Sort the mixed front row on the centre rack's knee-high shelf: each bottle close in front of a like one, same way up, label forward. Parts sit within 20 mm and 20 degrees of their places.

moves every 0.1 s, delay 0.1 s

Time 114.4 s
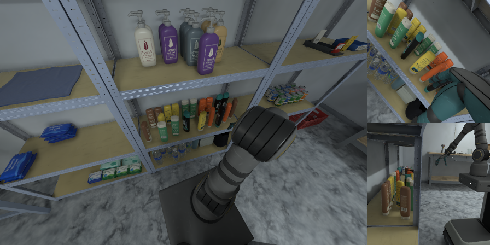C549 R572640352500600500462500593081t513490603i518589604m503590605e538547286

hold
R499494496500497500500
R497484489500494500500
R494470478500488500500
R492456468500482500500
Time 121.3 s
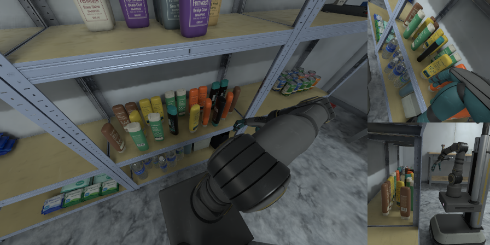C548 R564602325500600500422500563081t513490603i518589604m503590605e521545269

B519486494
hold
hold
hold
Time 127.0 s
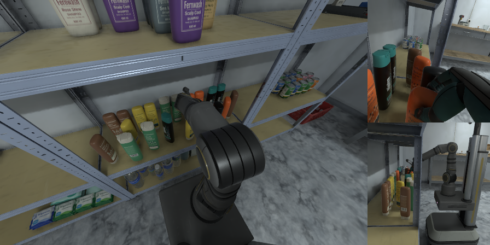C549 R528615370508581558600491499028t511517604i516557605m503558605e515550271

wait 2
R500503500
R500505500
R500507500500499501500
R500509500
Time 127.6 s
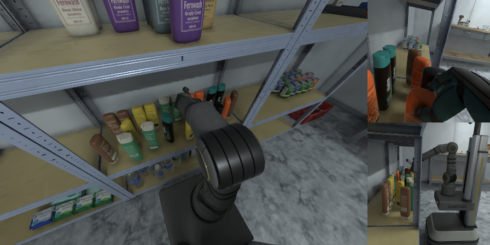C549 R528614370508581558600491499028t512518604i516557605m503558605e515550270

R500500501500500500500
R500499501499500500500
hold
hold
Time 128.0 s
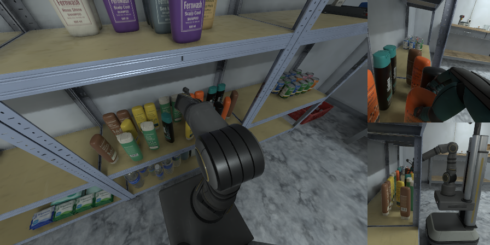C549 R528614370508581558600491499028t513518604i516557605m503558605e515550270

hold
hold
R500501501500500501500t501520495i501488496m500494498
Rt500503500i500498500m500499500
R499501500t500499500i500501500m500501500
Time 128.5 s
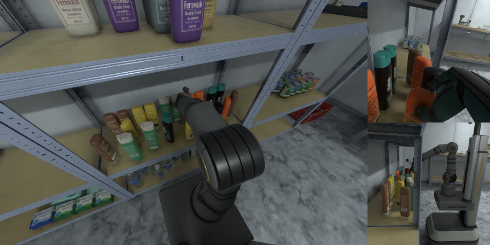C549 R528614370507581558600492500028t512517604i517557605m503558605e515550270

R498499500t500499500i499502500m500501500
R498494500t500499500i499502500m500502500
R499486501t500498500i500502500m500503500
R500479501t500494500i500507500m500508500
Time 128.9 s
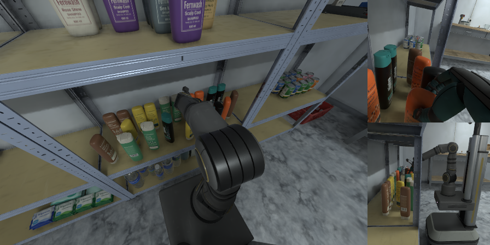C549 R527614370507581558600492500033t512515605i516560605m503560605e515550270

R501475501t500490500i501512500m500512500
R502477500t500486500i501517500m500516500
R502480500
R502488500i501508500
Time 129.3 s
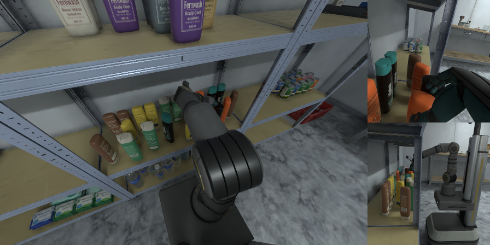C549 R528606370507581558600492500057t512504605i517574606m503574605e513550267

hold
R501497501
hold
hold
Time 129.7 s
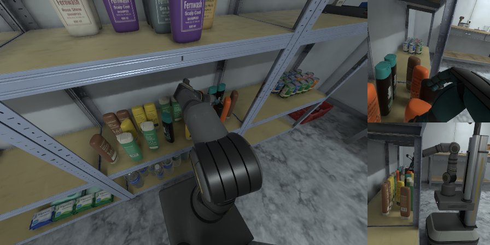C549 R528604370507581558600492500067t512499604i517579606m503578605e513550266

hold
hold
hold
hold
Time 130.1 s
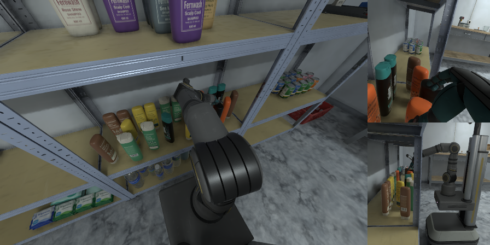C549 R528604370507581558600492500067t512499604i518579606m503578605e513550266

hold
R490500497498495500500
R478499493497490500500
R462498487495482499500
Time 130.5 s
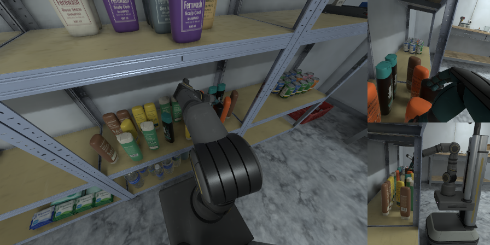C549 R527604369506582557600492502067t512499604i518579606m503578605e513550266

R450498482494476499500
R442497479492471499500
R438496478491468499500
R436496478490466499500
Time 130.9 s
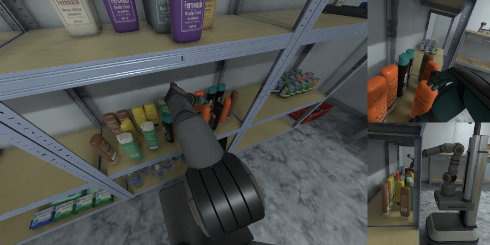C549 R511604364493585552596492527067t512499604i518579606m503578605e510552258

R436497478490465499500
R437499478490465498500
R439500479490467498500
R447500483490471497500
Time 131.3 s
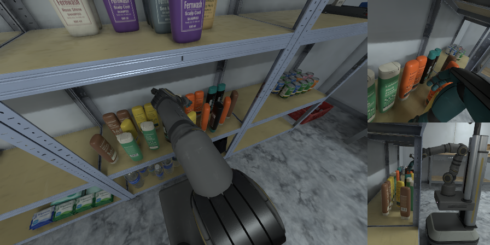C549 R491603357479590537580494560067t512499604i518579606m503578605e513553251

R457500488490476497500
R472499493493484498500
R485500497
hold
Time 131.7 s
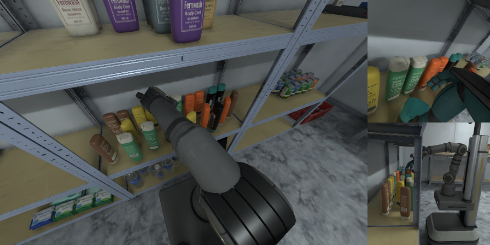C549 R478603352474594523563499578067t512499604i518579606m503578605e516552253

R499500500499499500500
R500500501
hold
R500501501t500503500i500498500m501497500
R500507501499497500500t500508500i500493500m501491500
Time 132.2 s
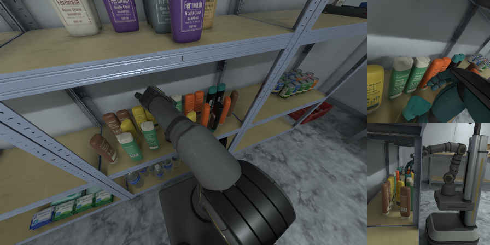C549 R477603352474594521562499579067t512499604i518579606m503578605e517552254

R500514502499493500500t500512500i500489500m500488500
R501521502499493500500t500512500i500489500m500488500
R501524501500494500500t500511500i500489500m500488500
R501522501t500510500i500488500m500488500
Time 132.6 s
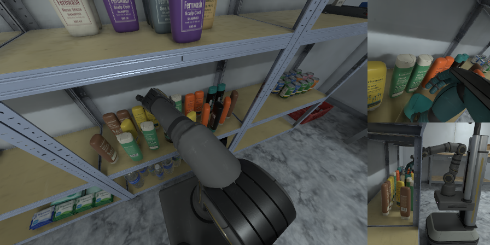C549 R477606352473594519558500582047t512509605i517569606m503568605e517552254

R500518500t500497500i500488500m500488500
R500512501t501503499i500497499m500499499
Rt501517496i500493497m500498498
Rt502532491i500489496m500497498
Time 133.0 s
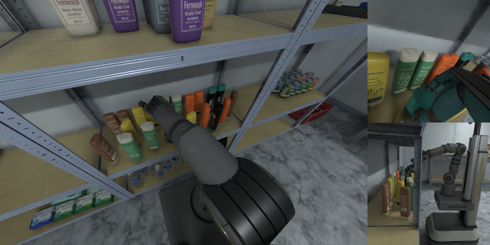C549 R477612352472594519555500583034t513511605i518557606m503557606e517551255

Rt502532490i499484495m500493497
Rt502531490i499481494m500488497
Ri499479493m500487496
R501495501
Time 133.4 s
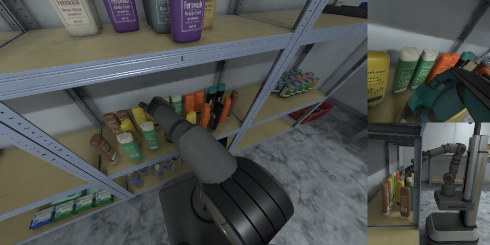C549 R477613353472594519555499583030t513517604i517560605m503560605e517551255

R501490501
R500489501
R500491500t502529491i500483495m501490497
Rt503532489i500481494m501488496
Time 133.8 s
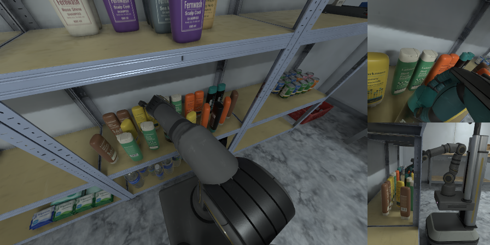C549 R477611352472594519556500583030t513517604i517559605m503559605e517551255

hold
Rt503531489
hold
R501498500500499500500
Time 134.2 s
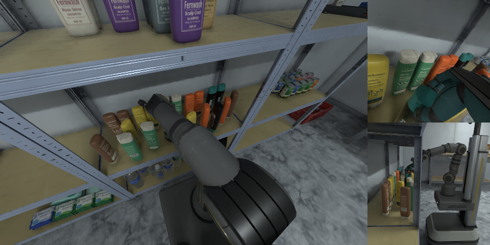C549 R477610352472594519555500583030t513517604i518559605m503560605e517551254

R501495499499492500500
R502492497499483500500
R503491494499472500500
R504493492499464500500
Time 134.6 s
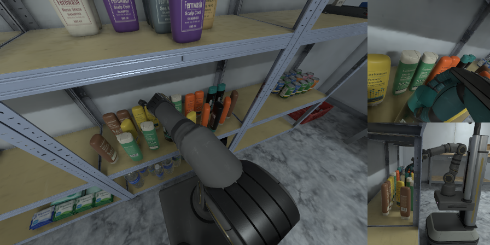C549 R477609352471594516550500587030t513517604i518559605m503560605e518552253

R504496491499459500500
R504497491499458499500
R504498491499457499500
R504500490500458499500
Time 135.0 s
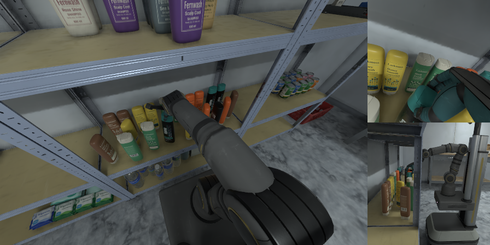C549 R478608349468595503513501599030t513517604i518559605m503560605e527552252

R504503491500462499500
R504507493500468499500
R503509496500478499500
R502510498
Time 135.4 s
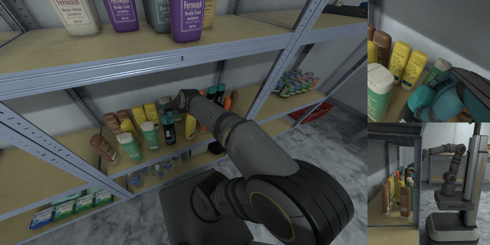C549 R479609345471595489472502596030t513517604i518559605m503560605e535552255

R501509499
R500508500499498500500
hold
hold
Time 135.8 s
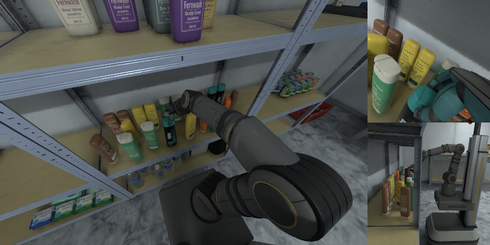C549 R479612344472595486462502592030t513517604i518559605m503560605e536552257

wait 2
R501501500t501516496i500490497m501494498
Rt499500500i500499500m500499500
R501501499t500499500i500501500m500501500
R501500499t500499500i500502500m499502500
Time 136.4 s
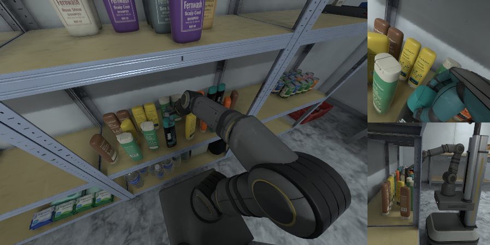C549 R479613344472595486461503592033t512515604i518559605m503560605e536552258

R501494499t500499500i500503500m500503500
R501488499t500498500i500503500m500503500
R500480500t500493500i500508500m500508500
R498478500501500499500t500489500i500513500m500513500
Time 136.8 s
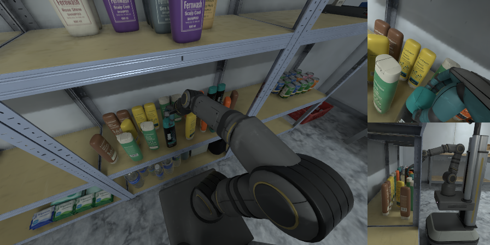C549 R480611344472595486462503592038t512513604i518563605m503563605e536552257

R490483499504503494500t500487500i500515500m500514500
R481491496507505487500t500491500
R467499493510508477500
R457505490513510469500t500499500
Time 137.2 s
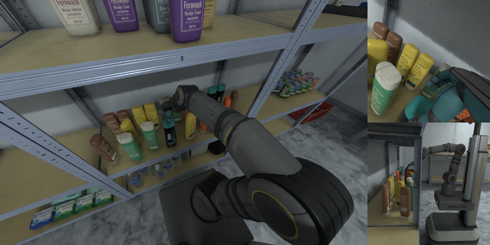C549 R477606343479597490464502593065t512500605i518578605m503577605e535552255

R450505488515513464500
R448502487516514463500
R451494490514514468500
R459489493511512475500
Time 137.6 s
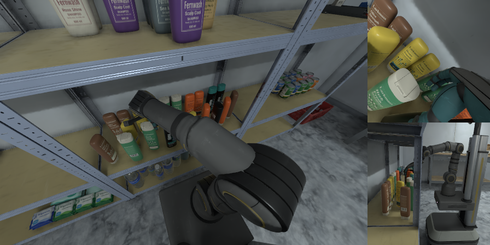C549 R464608340518598503477501597066t512500605i518578605m503578605e524550260

R472489497507509484500
hold
hold
hold
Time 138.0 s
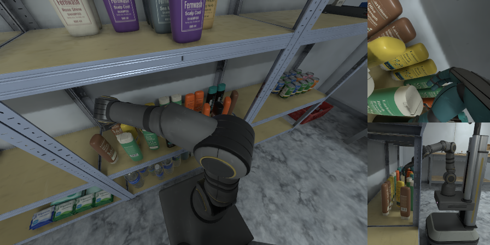C549 R459601341535593508485497599066t512500605i518578605m503578605e519547277

R500499500
hold
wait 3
R501506501500502500500t500505500i500494500m500494500
R501513501501503500500t500511500i500488500m500489500
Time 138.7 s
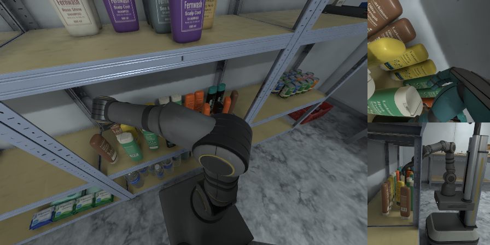C549 R455605339536593508486496599066t512500605i518578605m503578605e515550275

R501520501500504500500t500511500i500487500m500488500
R501523500t500511500i500488500m500488500
R501522500t500510500i500488500m500488500
R501519500t500510500i500488500m500488500
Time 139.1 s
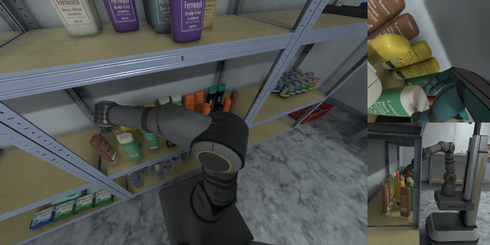C549 R455609339536593507490496599043t512510605i518565605m503566605e514551277

R501513501t500510500i500490500m500490500
Rt501509498i500495498m500498498
Rt503523494i499489496m501496497
Rt505533489i499483493m501492496
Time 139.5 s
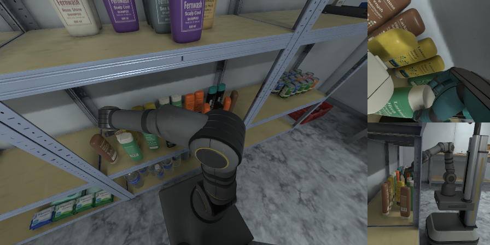C549 R455613339536593507490496599032t511514605i518558606m503558606e513551278

Rt505530490
R501502500t505531489i499478493m500487496
R501496500
R501491501
R501490501
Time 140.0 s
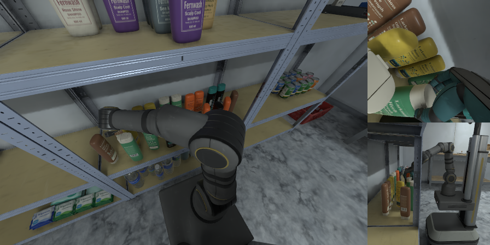C549 R456614339536593507490496599030t511517604i517559605m503560605e513551278

hold
hold
hold
hold
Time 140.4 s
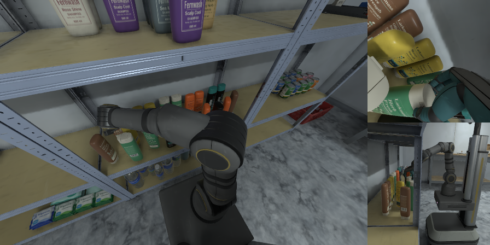C549 R456612339536593507490496599030t513516604i517559605m503559605e514551277

hold
R504494511500498501500
R509491522500495501500
R517490536500492501500
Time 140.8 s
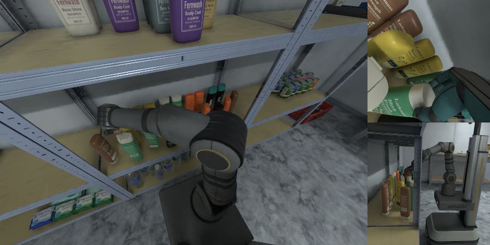C549 R456611339536593507490496599030t513516604i517559605m503559605e514551277

R525492544500489500500
R536494549500488500500
R546496550500487500500t501531489m501489496
R555497548500487500500
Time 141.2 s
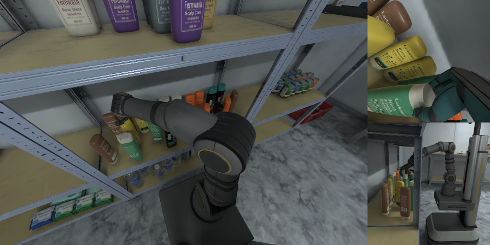C549 R465606353535593510479497598030t514516604i517559605m503559605e520547278

R559498547500488501500
R560500544500489501500
R558501542500490501500
R549503537500491500500
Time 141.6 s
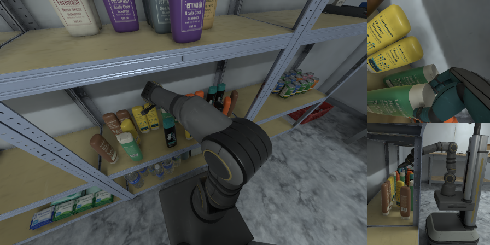C549 R479609366533593514468498595030t513516604i517559605m503559605e519550272

R539506531500493500500
R525508521
R513509512
R505509505t500531489
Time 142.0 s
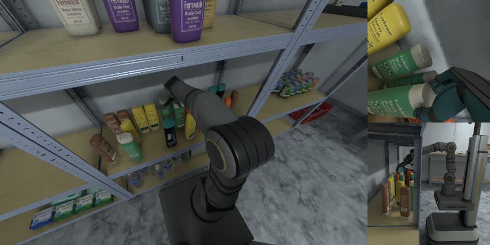C549 R495607378531594516459498591030t513516604i517559605m503559605e524546277

R502507502
hold
R500502500
hold
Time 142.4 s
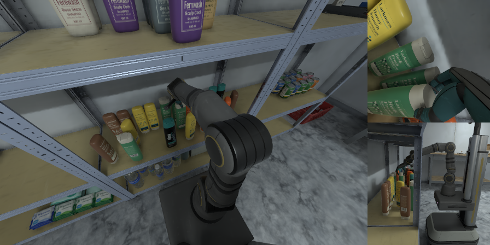C549 R497610379531594517458498591030t511516604i517559605m503559605e524546278

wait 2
R501501499t502524493i500483495m501491497
Rt501508499i500494499m500497499
R501501499t500499500i500501500m500501500
R501500499t500499500
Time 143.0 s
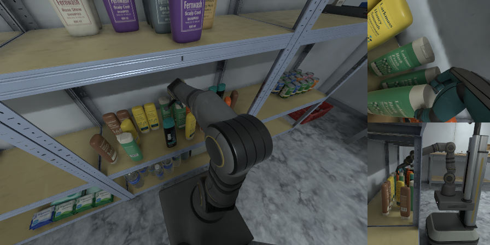C549 R494614377531594517459497591031t511516604i517559605m503559605e520550276

R501494499t500499500i500502500m500502500
R501487499t500499500i500502500m500502500
R500480500t501496500i500506500m500506500
R501477499500499500500t501492500i500511500m500510500
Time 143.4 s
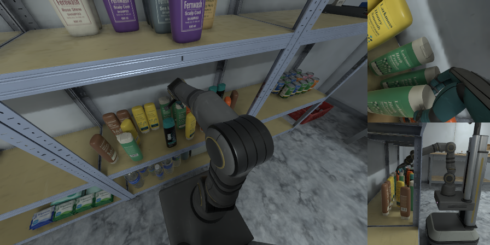C549 R494612376531594516459498591036t511513604i517562605m503562605e520550275

R504478493503495502500t502486500i501515500m501514500
R510482484505491505500i501512500m501513500
R518486473506488510500t501493500
R525488465503487514500
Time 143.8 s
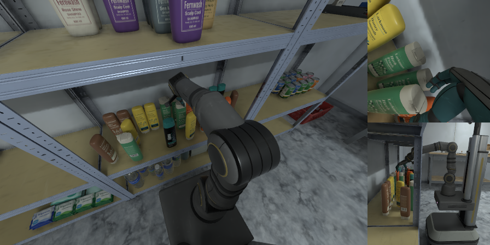C549 R498602377529594520455495589061t512502605i517576606m503575606e525546273

R529489460496487519500i500501500
R530490460488486523500
R527495466479485526500
R523500474474484529500
